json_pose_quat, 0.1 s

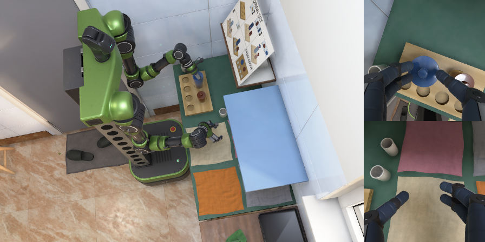R 461 -209 154, 53 8 -84, 15 -99 0, 51, tips 0 -35 145, 12 34 147, -12 34 147. L 424 196 157, 27 17 -95, 26 -96 -10, 37, tips 0 28 145, 12 -26 146, -12 -26 146. Base. Camera 382 -832 1825, -6 40 -91, 98 -16 -13
{"right": {"position": [0.461, -0.209, 0.154], "rotation": [0.020, -0.957, -0.070, -0.279], "gripper": 0.051, "thumb": [0.000, -0.035, 0.145], "index": [0.012, 0.034, 0.147], "middle": [-0.012, 0.034, 0.147]}, "left": {"position": [0.424, 0.196, 0.157], "rotation": [0.069, -0.979, -0.123, -0.148], "gripper": 0.037, "thumb": [0.000, 0.028, 0.145], "index": [0.012, -0.026, 0.146], "middle": [-0.012, -0.026, 0.146]}, "base": [0.000, 0.000, 0.000]}

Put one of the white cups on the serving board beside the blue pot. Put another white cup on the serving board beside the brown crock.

{"right": {"position": [0.467, -0.180, 0.145], "rotation": [0.019, -0.952, -0.066, -0.298], "gripper": 0.055, "thumb": [0.000, -0.036, 0.145], "index": [0.012, 0.035, 0.147], "middle": [-0.012, 0.035, 0.147]}, "left": {"position": [0.457, 0.208, 0.174], "rotation": [0.057, -0.970, -0.143, -0.188], "gripper": 0.045, "thumb": [0.000, 0.030, 0.145], "index": [0.012, -0.030, 0.146], "middle": [-0.012, -0.030, 0.146]}}
